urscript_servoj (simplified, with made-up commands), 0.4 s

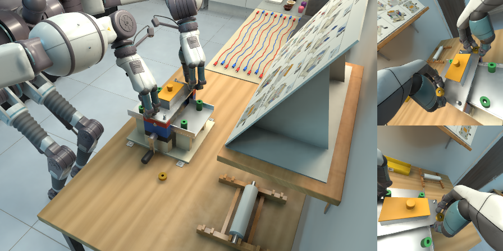R joints 149 38 -102 123 75 -99 117, 666 -94 975, 0 2 -100, 81 -58 -1, 26, tips 23 36 153, 35 82 155, 9 83 154. L joints 131 50 -82 113 81 -68 28, 727 93 974, -1 2 -100, -79 62 2, 26, tips 22 -35 153, 34 -82 154, 8 -82 154. Torso joints 285. Base. Camera 1121 -715 1607, -32 65 -68, 89 45 1
right: servoj([2.6056, 0.6655, -1.7727, 2.1527, 1.3017, -1.7341, 2.0476])
right: rq_move(200)
right: set_thumb([0.023, 0.036, 0.153])
right: set_index([0.035, 0.082, 0.155])
right: set_middle([0.009, 0.083, 0.154])
left: servoj([2.2779, 0.8678, -1.4315, 1.9796, 1.4076, -1.1813, 0.4924])
left: rq_move(199)
left: set_thumb([0.022, -0.035, 0.153])
left: set_index([0.034, -0.082, 0.154])
left: set_middle([0.008, -0.082, 0.154])
set_torso([0.285])
set_base([0.000, 0.000, 0.0000])

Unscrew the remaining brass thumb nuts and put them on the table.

right: servoj([2.6327, 0.5534, -1.8187, 2.0491, 1.4748, -1.8960, 2.4178])
right: rq_move(238)
right: set_thumb([0.023, 0.052, 0.148])
right: set_index([0.033, 0.072, 0.152])
right: set_middle([0.008, 0.076, 0.152])
left: servoj([2.2335, 0.8709, -1.3842, 1.8922, 1.6473, -1.1257, 0.0266])
left: rq_move(247)
left: set_thumb([0.023, -0.052, 0.149])
left: set_index([0.033, -0.073, 0.153])
left: set_middle([0.009, -0.073, 0.152])
set_base([0.000, 0.000, 0.0001])
